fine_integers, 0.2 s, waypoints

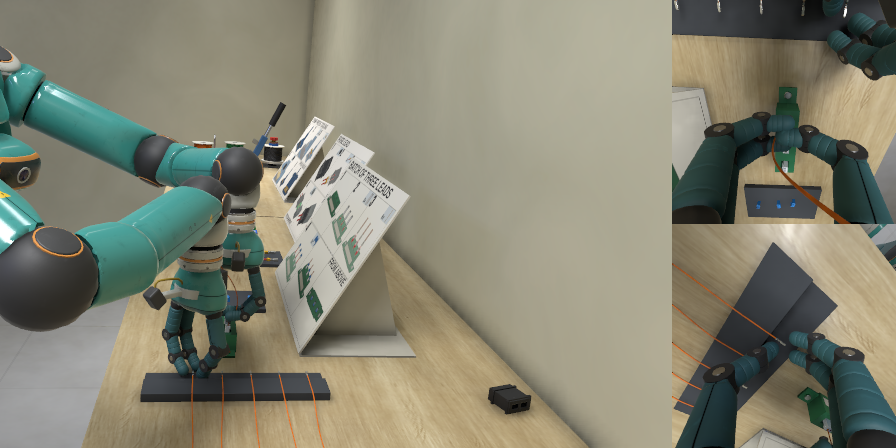R 429 -144 20, 1 0 -100, -65 76 0, 10, tips 0 -14 145, 12 14 146, -12 13 146. L 480 -40 48, 1 0 -100, -100 2 -1, 0, tips 0 1 124, 12 2 128, -12 1 128. Base. Camera 421 -1020 435, 21 95 -22, 98 -19 9
42934,-14351,1976,-10923,29365,-5,1009,0,-1401,14516,1152,1367,14601,-1151,1269,14635,47954,-4027,4792,-21983,22377,-115,0,0,70,12433,1151,153,12819,-1152,104,12842,0,0,0

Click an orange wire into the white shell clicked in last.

43030,-14348,1992,-10924,29366,-5,264,0,-1035,14513,1152,967,14601,-1152,914,14633,47999,-3900,4892,-21902,22490,-247,0,0,970,12733,1152,-847,12919,-1152,-896,12942,2,9,1
